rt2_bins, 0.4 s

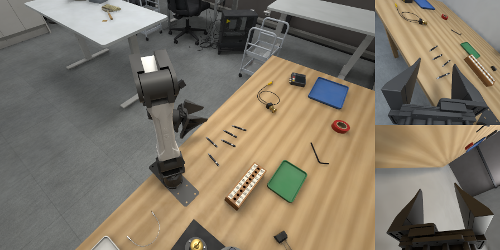R 272 -294 910, 93 5 -36, 8 93 35, 75. L 291 381 910, 71 -61 -36, -59 -79 17, 75. Camera -106 55 1441, 45 46 -76, 72 -70 0

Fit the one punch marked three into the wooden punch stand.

0 128 128 128 128 128 128 0 127 122 125 154 138 115 27
